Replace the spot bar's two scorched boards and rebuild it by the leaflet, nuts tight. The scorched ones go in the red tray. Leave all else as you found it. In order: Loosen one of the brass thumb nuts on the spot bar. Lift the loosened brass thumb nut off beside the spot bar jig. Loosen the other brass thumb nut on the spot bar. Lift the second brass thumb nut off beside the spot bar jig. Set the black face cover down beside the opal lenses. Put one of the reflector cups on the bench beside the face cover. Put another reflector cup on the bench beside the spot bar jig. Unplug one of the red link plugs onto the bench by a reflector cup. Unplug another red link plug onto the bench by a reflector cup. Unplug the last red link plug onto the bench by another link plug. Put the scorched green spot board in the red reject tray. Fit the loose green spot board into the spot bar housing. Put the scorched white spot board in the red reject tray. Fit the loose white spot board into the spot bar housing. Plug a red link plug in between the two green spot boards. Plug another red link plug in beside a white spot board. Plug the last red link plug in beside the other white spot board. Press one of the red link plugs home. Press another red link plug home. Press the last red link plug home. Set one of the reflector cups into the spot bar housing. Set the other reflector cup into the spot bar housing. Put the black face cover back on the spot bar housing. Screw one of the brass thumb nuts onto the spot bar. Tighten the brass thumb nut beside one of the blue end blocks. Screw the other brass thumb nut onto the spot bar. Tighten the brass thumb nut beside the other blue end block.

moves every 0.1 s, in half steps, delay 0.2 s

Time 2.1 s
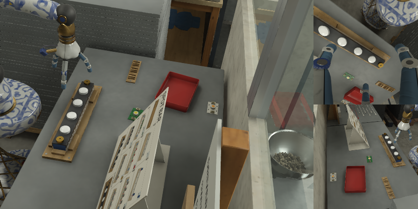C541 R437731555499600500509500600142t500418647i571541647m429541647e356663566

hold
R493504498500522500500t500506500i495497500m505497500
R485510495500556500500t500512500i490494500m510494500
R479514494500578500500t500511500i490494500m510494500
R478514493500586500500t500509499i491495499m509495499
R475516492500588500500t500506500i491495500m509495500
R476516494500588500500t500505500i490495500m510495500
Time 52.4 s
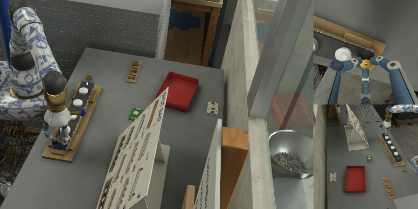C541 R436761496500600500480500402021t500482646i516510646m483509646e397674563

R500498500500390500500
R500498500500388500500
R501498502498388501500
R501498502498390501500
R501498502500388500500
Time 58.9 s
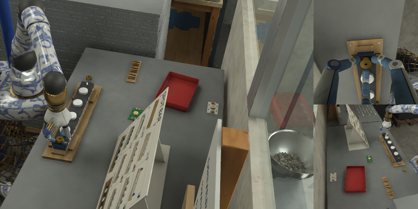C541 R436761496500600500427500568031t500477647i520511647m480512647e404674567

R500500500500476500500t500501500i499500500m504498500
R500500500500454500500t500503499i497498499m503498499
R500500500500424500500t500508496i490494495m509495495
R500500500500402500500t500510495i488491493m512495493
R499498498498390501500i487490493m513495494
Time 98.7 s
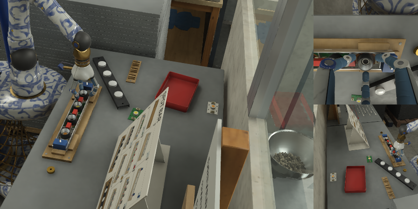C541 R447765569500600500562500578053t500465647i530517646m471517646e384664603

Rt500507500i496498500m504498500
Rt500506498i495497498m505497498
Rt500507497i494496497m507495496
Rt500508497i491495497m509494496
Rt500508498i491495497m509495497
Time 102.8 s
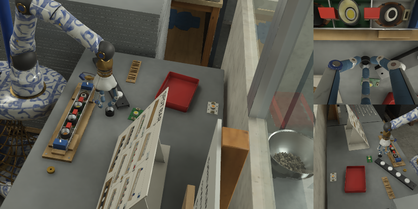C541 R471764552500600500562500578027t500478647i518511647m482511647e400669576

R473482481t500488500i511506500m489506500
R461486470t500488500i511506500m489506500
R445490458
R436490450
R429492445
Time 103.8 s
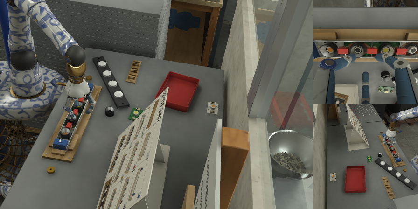C541 R446759533500600500562500578054t500465647i530517647m470517647e390666583

R487526490
R497526497
R502516499
hold
R500500503
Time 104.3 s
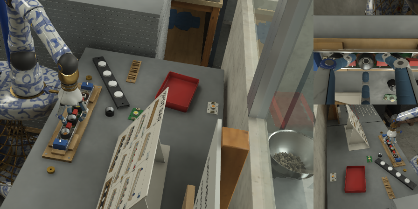C541 R441765529500600500562500578054t500465647i530517647m470517647e389666581

hold
Rt500503500i497498500m503499500
Rt500509500i492496500m507496500
Rt500512500i489494500m511494500
Rt500506500i495498500m505497500
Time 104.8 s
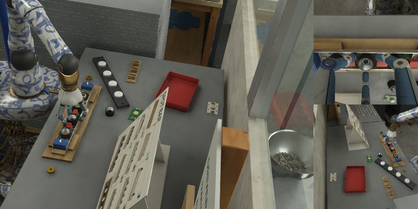C541 R441765529500600500562500578051t500467647i529516647m471517647e389666581

Rt500506498i493496497m506497498
Rt500509496i489494495m510495495
R502498499m510494496
R502484499
R502470499
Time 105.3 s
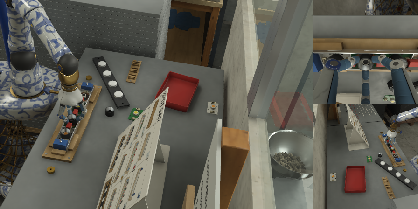C541 R441765529500600500562500578034t500475646i521512646m478512646e389666581

R506464492t500508497i489494496m511494496
R511466482t500507498i491495497m509495497
R522474465
R535484452i491495496m509495496
R547496435
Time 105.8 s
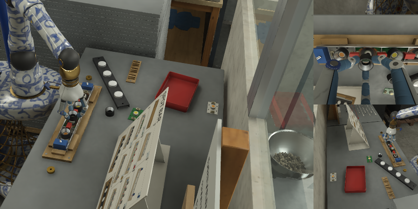C541 R443758528500600500562500578033t500475646i521512646m478512646e389666581

R551504424t500508497i489494495m511494495
R554512422t500510496i488493495m512494495e532544414
R554520425t500511496i487492494m514493494e534548420
R543528437
R533534453t500510496
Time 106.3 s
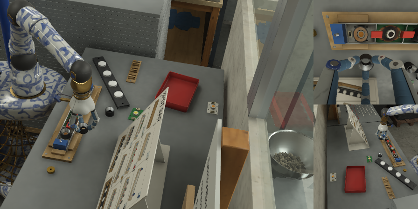C541 R456758508499600501562500578033t500476646i521512646m478512646e397674562

R521540472
R510546487
R505540496t500508497i489494495m511494495
R502528499t500507497i491495496m509495496
R498516501
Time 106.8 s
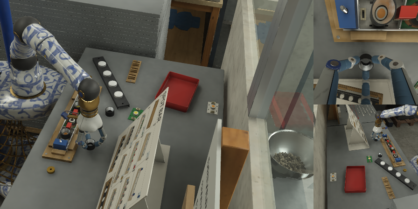C541 R463769499499600500562500578033t500476646i521512646m478512646e404683551

hold
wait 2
R500500500t500505498i493496497m507496497
Rt500502499i498499499m502499499
Rt500499500i501500500m499500500
R500500500t500499500i501501500m499501500
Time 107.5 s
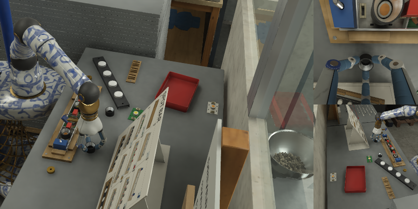C541 R463772499500600500562500578034t500475646i521512646m478513646e404684550

Rt500498500i501501500m499501500
R500496500t500498500i502501500m498501500
R500482500t500496500i503502500m497502500
R501468502i504502500
R498462510500506500500t500497500m498501500
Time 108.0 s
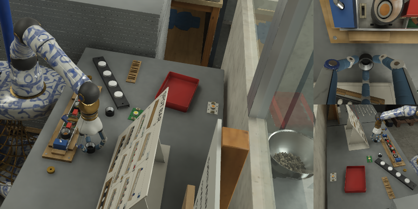C541 R463771499500600500562500578039t500472646i524514647m476514646e404684550

R494462521500518500500
R490468538502544499500
R486474554502570499500
R482482568500588500500
R480486578501596502500
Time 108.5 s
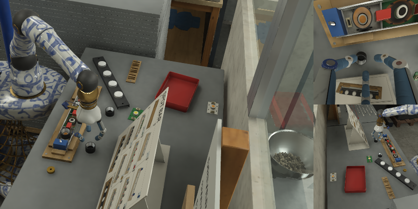C541 R462762504500600500574500567046t500469646i527515647m473515646e402679556

R478490579503598500500
R477494581502602499500
R478496582502602499500
R478496582503600500500
R477494581503602500500
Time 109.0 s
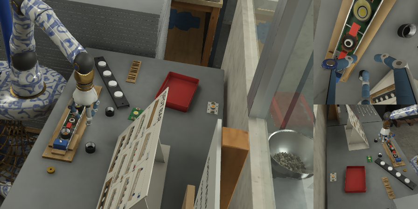C541 R456759526501600499597499476046t500469646i527515647m473515646e398669575

R478494579503602500500
R480496581503600500500
R478498579503598500500
R479498571503588500500
R484500558502574499500
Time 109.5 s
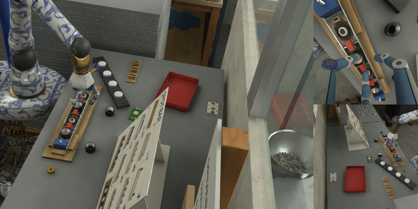C541 R450758548500600500537500407046t500469646i527515647m473515646e389664591

R490508543500554500500
R494512526501534502500
R498508510503516500500
R500504503
hold
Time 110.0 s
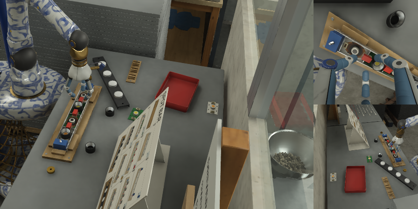C541 R446760560500600500486500401046t500469646i527515647m473515646e383663600

R500500500
Rt500502500i498499500m502499500
R498502501t500504500i496498500m504498500
R500506503t500504500i496498500
R501514502t500504500i496498500m504498500
R500518500t500504500i496498500m504498500
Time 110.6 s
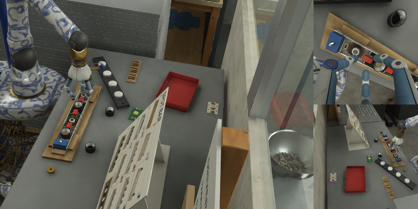C541 R446760561500600500485500401041t500472646i525514647m476514646e383663600

R500518500t500504500i496498500m504498500
R500516500t500501499i497498499m502499499
R502514499t500505498i493496497m507496497
R500510500t500501500i499499500m501499500
Rt500504500i495497499m504497499
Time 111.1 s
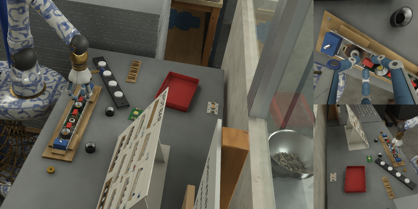C541 R446765561500600500485500401030t500476646i520511646m481511646e384663598

Rt500506498i492495497m508495497
Rt500499501i501500501m499501501
Ri504503502m496503503
R500500500t500498502i503502501m496503502
R500502500t500503501i501501501
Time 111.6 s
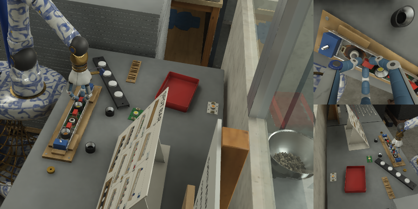C541 R446766561500600500485500401021t500481645i516509646m485509645e385664598

R500504500t500505500
Rt500505500
Rt500505500
Rt500505500
Rt500505500
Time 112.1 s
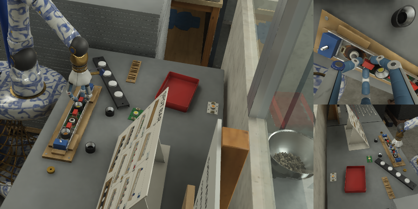C541 R446766561500600500485500401023t500484647i518510647m482511646e385664597

Rt500502499i496498498m502498499
Rt500508495i488493494m511494495
Rt500515491i480488488m520489489
Rt500520488i476486484m523487485
Rm520489487
Rt500516491i481490488m517491490
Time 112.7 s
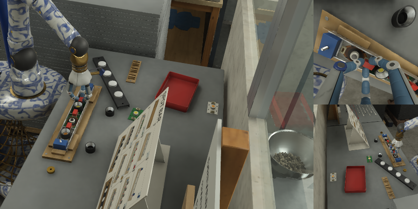C541 R446766561500600500485500401013t500488646i514508645m487507644e385664597

Rt500512493i485492492m513494493
hold
Rm513493493
Ri485492491
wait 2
R499498498
R499496498
R499492498t500514492i484491490m514492491
R500490500
R500492500t500512493i485491491m513493492
R502492499
R500494500
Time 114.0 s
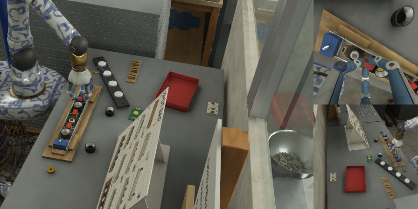C541 R446765561500600500485500401012t500489645i513507645m487507644e385663598

hold
R500498500
hold
R500498500
R500486500
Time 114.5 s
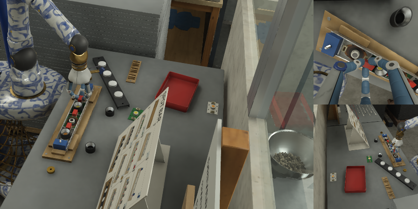C541 R446764561500600500485500401012t500489645i513507645m487507644e384663598

R502472499
R509470489
R519476479
R530486464
R539494453
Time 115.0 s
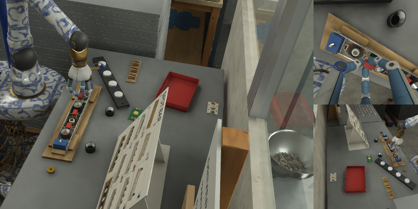C541 R447759560500600500485500401012t500489645i513507645m487507644e383663599

R550502441
R557506435t500513493i484490490m514492491
R557514435t500515492i482489488m517491489e549520431
R553522442t500517490i480487486m519489487e543524434
R539530453i478487485m520489487
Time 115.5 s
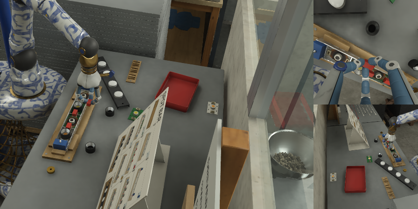C541 R458758546500600501485501401012t500489645i513507645m487507644e395666587

R528534468
R517540483
R508544493t500515492i481489488m517491490
R502538499t500511494i486491491m513493493
R500526500t500512493i484490490m514492492
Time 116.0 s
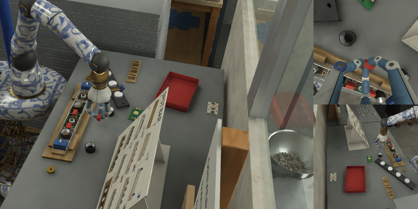C541 R468767535500600501485501401011t500489645i513507645m487507644e404671574

Rt500512494i486491492m513493493
R500504500
hold
hold
Rt500509496i489493494m510494495
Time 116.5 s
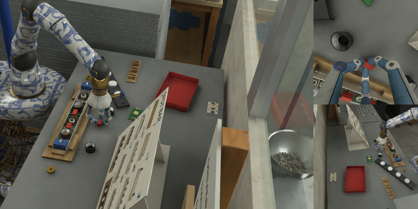C541 R468773535500600500485500401012t500489646i514507645m487507644e406673572

R500500500t500503498i496498498m503498498
R500502500t500499500i501500500m499500500
Rt500499500i501501500m499501500
R500500500t500498500i501501500m499501500
R500496500t500498500i502501500m498501500
R500484500t500492500i505503500m495504500
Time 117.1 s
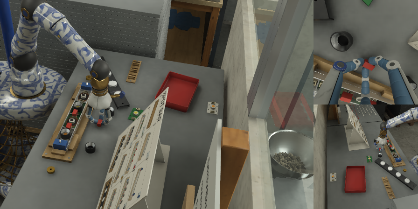C541 R468773535500600500485500401015t500487646i515508645m485507644e406673572

R499470498t500490500i507505500m492505501
R493462498t500491501i505504501m494504502
R488460495
R473462487m500501501
R458468478t500499500
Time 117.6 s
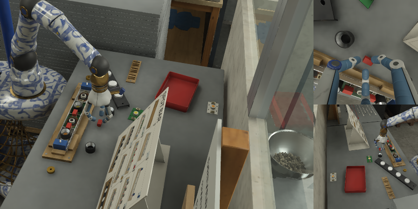C541 R468768535500600500485500401032t500477646i521512645m478512645e404671574

R440474470
R429480463
R426486463
R430490465
R441494471
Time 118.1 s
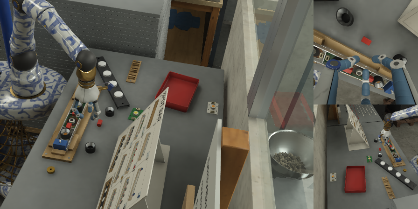C541 R455759528501600500485500401035t500475647i522513646m478513646e397668578

R455498478
R470506486
R481512490
R490508495
R499502498498500501500
